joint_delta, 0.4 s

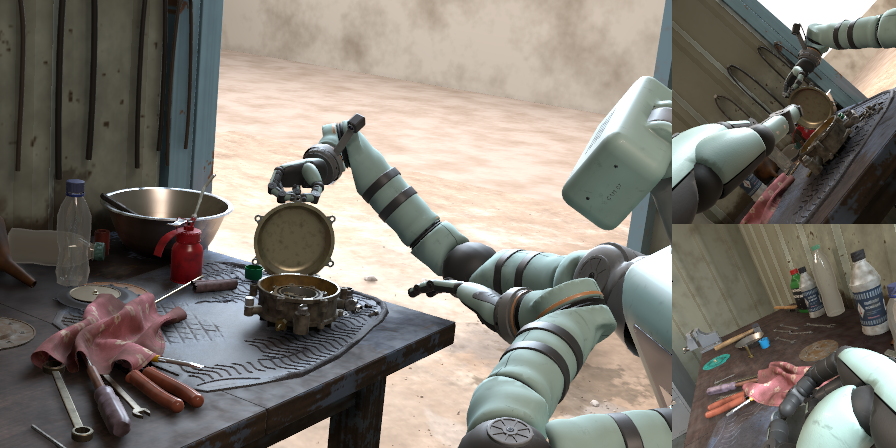R joints 51 73 38 65 154 -121 65, 572 -485 166, -4 92 -38, 100 4 0, 0, tips 15 32 91, 15 50 91, 5 38 55. L joints 109 32 -63 136 50 -88 97, 427 -152 88, 32 -50 -81, -43 69 -59, 19, tips 58 -74 73, 26 -102 96, 4 -110 101. Torso joints 20. Camera 803 1079 545, -18 -95 -25, -98 16 9

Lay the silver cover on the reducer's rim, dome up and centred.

R469470514603463556523500t501503498i501496499m500500500 L500500500500500500500499t500500500i500500501m500501501
